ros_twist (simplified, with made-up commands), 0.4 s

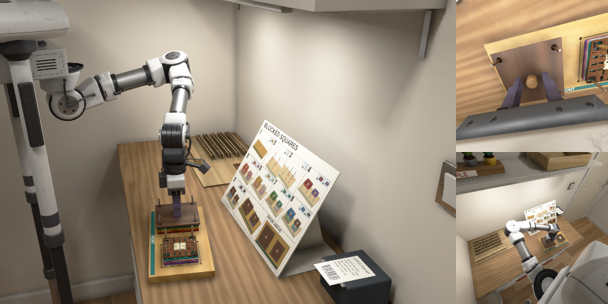R 427 -371 68, 0 1 -100, -39 -92 -1, 40. Base. Camera -34 -1385 702, 49 78 -38, 85 -53 0

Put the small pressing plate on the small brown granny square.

twist: {linear: {x: 0.002, y: 0.001, z: 0.065}, angular: {x: 0.00, y: 0.00, z: 0.00}}
gripper: {position: 0.040}
cmd_vel: {linear: {x: 0.000, y: 0.000}, angular: {z: 0.000}}
